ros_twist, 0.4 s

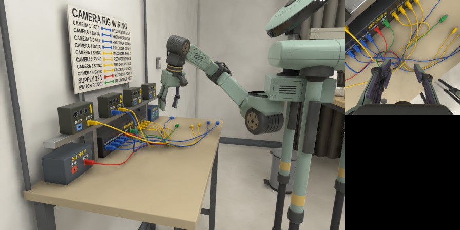R 612 30 185, 21 -17 -96, -64 -76 -1, 56. Base. Camera 336 999 381, 25 -94 -23, -97 -26 0

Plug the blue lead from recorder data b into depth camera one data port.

twist: {linear: {x: -0.073, y: -0.217, z: -0.040}, angular: {x: 0.00, y: 0.00, z: -0.48}}
gripper: {position: 0.056}
cmd_vel: {linear: {x: 0.000, y: 0.000}, angular: {z: 0.000}}
